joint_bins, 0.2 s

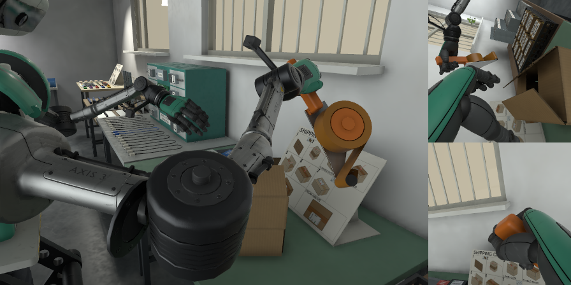R joints 77 47 -62 94 50 -24 75, 658 -79 487, 43 77 -46, 85 -16 51, 0, tips 35 68 102, 20 37 78, 6 33 77, -8 26 75, -19 29 76. L joints 30 55 -18 117 94 -55 -68, 492 146 327, 61 -26 -75, 6 96 -29, 96, tips 14 9 124, 21 -102 125, 4 -102 125, -13 -103 121, -28 -102 104. Torso joints 327. Base. Camera 138 -634 574, 45 83 -31, 88 -47 1

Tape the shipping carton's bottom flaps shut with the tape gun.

114 102 150 110 93 131 156 0 128 128 128 128 128 128 128 128 128 128 128 128 128 128 128 141 117 118 120 132 114 99 254 128 128 128 128 128 128 128 128 128 128 128 128 128 128 128 128 128 128 128
